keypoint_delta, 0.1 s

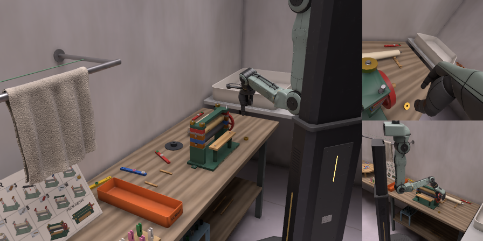R 321 682 1737, 0 100 1, 20 -1 98, 21, tips 19 28 148, 20 84 151, 8 52 89, -14 49 80. Base. Camera 866, -1 39 92, 100 3 0

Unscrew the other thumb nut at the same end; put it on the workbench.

R466449497494500506507500492t500500500i499500500m500500500r500500500 B500500500
